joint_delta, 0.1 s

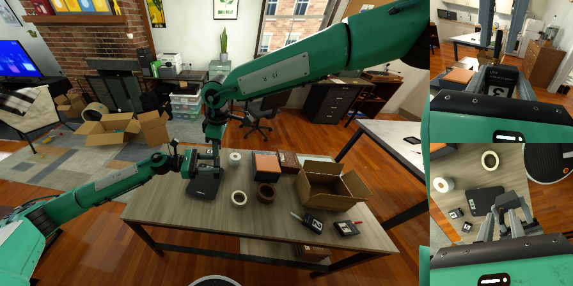R joints 131 13 -123 103 -52 65 174, 515 -8 362, 0 -1 -100, -97 24 0, 28. L joints 48 44 -63 113 -40 31 -77, 500 -3 305, -1 -100 0, -100 1 0, 54. Torso joints 659. Base. Head 0 40. Camera 141 1 709, 76 0 -65, 0 -100 0

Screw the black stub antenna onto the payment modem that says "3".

R514500498497513505488500 L501500500501500499501490 T499 B500500500 E501500
